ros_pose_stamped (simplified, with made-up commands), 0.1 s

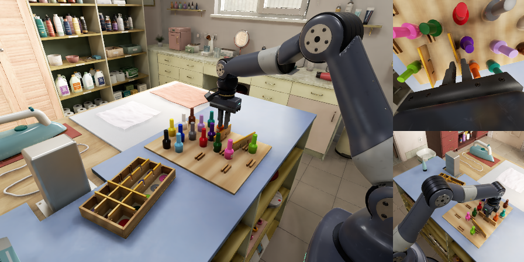R 593 -163 75, 0 1 -100, 100 4 0, 15. Base. Camera 205 499 492, 53 -68 -51, -78 -63 2
pose: {position: {x: 0.5926, y: -0.1627, z: 0.0748}, orientation: {x: -0.693, y: -0.721, z: -0.001, w: 0.003}}
gripper: {position: 0.0150}
base: {forward: 0.0000, left: 0.0000, turn_left: 0.000}

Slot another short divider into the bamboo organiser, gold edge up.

pose: {position: {x: 0.5924, y: -0.1623, z: 0.0753}, orientation: {x: -0.693, y: -0.721, z: -0.001, w: 0.002}}
base: {forward: 0.0000, left: 0.0002, turn_left: 0.000}
